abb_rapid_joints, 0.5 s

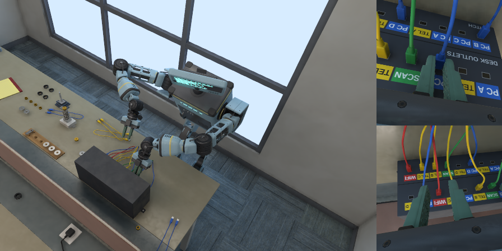R joints 145 63 -121 133 56 -57 70, 510 -246 193, 62 14 -77, -21 98 0, 28. L joints 124 1 -104 67 74 -68 72, 658 -34 150, 47 0 -88, 0 100 0, 13. Torso joints 381. Base. Camera 1347 581 1568, -62 -31 -72, -55 82 12
T_ROB_R: MoveAbsJ [145.1,62.9,-121.4,132.8,55.5,-57.0,69.6], vmax, fine, tool0;
T_ROB_R: g_MoveTo 27.6;
T_ROB_L: MoveAbsJ [124.4,0.5,-104.5,66.6,73.7,-68.5,72.0], vmax, fine, tool0;
T_ROB_L: g_MoveTo 12.8;
Set_torso [380.8];
Set_base [0.0,0.0,0.0];

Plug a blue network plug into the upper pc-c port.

T_ROB_R: MoveAbsJ [145.3,63.2,-121.5,132.8,55.9,-56.6,68.7], vmax, fine, tool0;
T_ROB_L: MoveAbsJ [124.4,0.3,-104.2,66.2,73.9,-68.6,71.6], vmax, fine, tool0;
T_ROB_L: g_MoveTo 26.8;
Set_base [-0.4,0.0,0.0];
